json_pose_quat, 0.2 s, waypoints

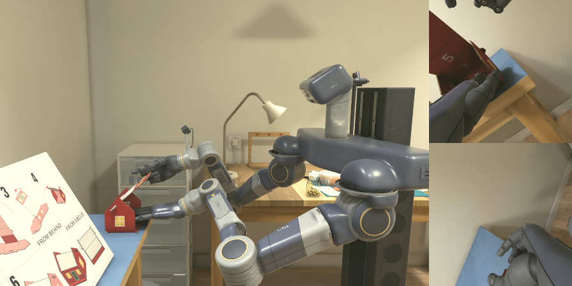R 581 -257 971, 87 48 -8, 41 -82 -39, 18, tips 15 23 125, 16 69 125, 6 43 74, -10 40 66, -22 39 60. L 544 -167 784, 40 -9 -91, -89 20 -42, 29, tips 55 -104 74, 27 -143 97, 4 -153 102, -18 -145 98, -40 -123 85. Base. Camera 563 858 1231, -20 -97 -15, -98 21 0
{"right": {"position": [0.581, -0.257, 0.971], "rotation": [0.296, -0.734, -0.035, -0.610], "gripper": 0.018, "thumb": [0.015, 0.023, 0.125], "index": [0.016, 0.069, 0.125], "middle": [0.006, 0.043, 0.074], "ring": [-0.010, 0.040, 0.066], "little": [-0.022, 0.039, 0.060]}, "left": {"position": [0.544, -0.167, 0.784], "rotation": [0.132, -0.609, 0.764, -0.167], "gripper": 0.029, "thumb": [0.055, -0.104, 0.074], "index": [0.027, -0.143, 0.097], "middle": [0.004, -0.153, 0.102], "ring": [-0.018, -0.145, 0.098], "little": [-0.040, -0.123, 0.085]}, "base": [0.000, 0.000, 0.000]}

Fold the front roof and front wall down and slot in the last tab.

{"right": {"position": [0.580, -0.243, 0.971], "rotation": [0.299, -0.734, -0.038, -0.608], "gripper": 0.017, "thumb": [0.014, 0.023, 0.125], "index": [0.015, 0.069, 0.125], "middle": [0.006, 0.043, 0.075], "ring": [-0.009, 0.040, 0.066], "little": [-0.021, 0.039, 0.059]}, "left": {"position": [0.531, -0.165, 0.782], "rotation": [0.135, -0.612, 0.761, -0.169], "thumb": [0.054, -0.104, 0.074], "middle": [0.004, -0.152, 0.103], "ring": [-0.018, -0.144, 0.098], "little": [-0.040, -0.123, 0.086]}}
